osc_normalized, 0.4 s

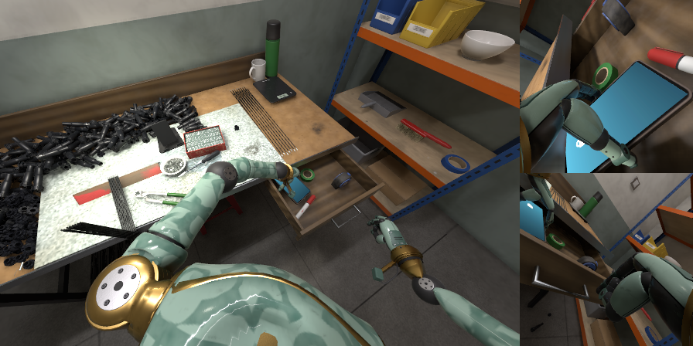R 388 -273 100, 46 14 -87, 85 20 48, 0, tips 18 37 68, 14 41 104, 5 36 62. L 516 7 27, 2 11 -99, -85 52 4, 81, tips 12 14 102, 18 -88 104, 4 -81 106. Camera 125 16 656, 53 16 -83, 28 -96 0

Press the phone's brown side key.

[-0.009, -0.013, -0.019, -0.029, -0.028, 0.021, 1.00, 0.000, 0.000, 0.000, 0.000, 0.000, 0.000, 0.000, 0.000, 0.000, 0.002, 0.003, -0.081, 0.008, 0.002, -0.001, -0.76, 0.000, 0.000, 0.000, 0.000, 0.000, 0.000, 0.000, 0.000, 0.000]
